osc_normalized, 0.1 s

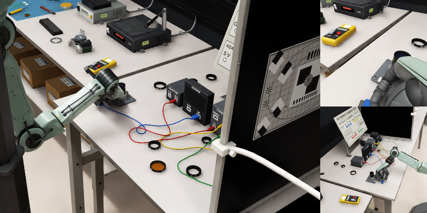R 515 -197 12, 14 49 -86, 87 -47 -13, 0, tips 22 47 128, 25 63 131, 8 52 85, -13 49 75. Base. Camera -1091 -648 1098, 83 10 -55, 15 -99 5

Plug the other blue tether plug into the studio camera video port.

[0.012, -0.001, -0.008, -0.011, -0.003, 0.002, 0.96, 0.000, -0.014, 0.007, -0.001, 0.022, 0.001, 0.000, 0.000, 0.000, 0.000, -0.001, 0.008, 0.000, 0.000, 0.000]
